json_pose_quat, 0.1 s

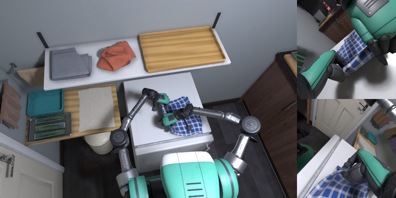R 431 -49 93, 0 -1 -100, 1 100 -1, 2, tips 14 30 124, 21 46 124, 4 49 124, -12 47 121, -28 90 109. L 579 -53 93, 0 0 -100, 3 100 0, 1, tips 15 -34 124, 20 -50 125, 3 -50 125, -12 -47 122, -28 -90 109. Base. Camera 3 213 1360, 45 -13 -88, -19 -98 4
{"right": {"position": [0.431, -0.049, 0.093], "rotation": [0.003, 0.007, 1.000, -0.004], "gripper": 0.002, "thumb": [0.014, 0.030, 0.124], "index": [0.021, 0.046, 0.124], "middle": [0.004, 0.049, 0.124], "ring": [-0.012, 0.047, 0.121], "little": [-0.028, 0.090, 0.109]}, "left": {"position": [0.579, -0.053, 0.093], "rotation": [0.000, -0.015, -1.000, 0.002], "gripper": 0.001, "thumb": [0.015, -0.034, 0.124], "index": [0.020, -0.050, 0.125], "middle": [0.003, -0.050, 0.125], "ring": [-0.012, -0.047, 0.122], "little": [-0.028, -0.090, 0.109]}, "base": [0.000, 0.000, 0.000]}

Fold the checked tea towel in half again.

{"right": {"position": [0.432, -0.050, 0.092], "rotation": [0.002, 0.007, 1.000, -0.003], "gripper": 0.000, "thumb": [0.016, 0.039, 0.122], "index": [0.020, 0.042, 0.122], "middle": [0.004, 0.048, 0.124]}, "left": {"position": [0.579, -0.054, 0.092], "rotation": [0.000, -0.015, -1.000, 0.001], "gripper": 0.000, "thumb": [0.016, -0.044, 0.121], "index": [0.020, -0.044, 0.123], "middle": [0.004, -0.048, 0.124]}, "base": [0.000, -0.001, 0.000]}
